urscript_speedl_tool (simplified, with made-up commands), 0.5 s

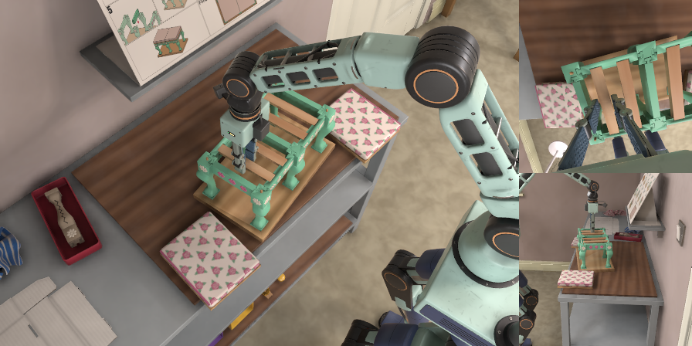R -12 990 637, 0 100 -1, 57 1 82, 29. Base. Camera 1966, 2 85 52, 100 -2 0

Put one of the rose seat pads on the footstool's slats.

speedl(in_tool([0.000, 0.000, -0.028, 0.00, 0.00, 0.00]), a=5)
rq_move(185)
set_base([0.000, 0.000, 0.000])
